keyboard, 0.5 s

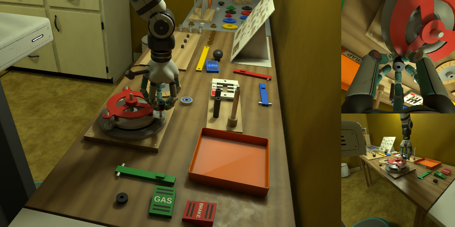R -19 507 801, 0 100 0, 45 0 89, 36, tips 0 -26 146, 24 -8 146, 15 21 147, -15 21 146, -25 -8 147. Camera 613, 1 56 83, 100 -2 0

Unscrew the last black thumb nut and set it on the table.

> a1 e57 index 1 -1 0 middle 1 1 0
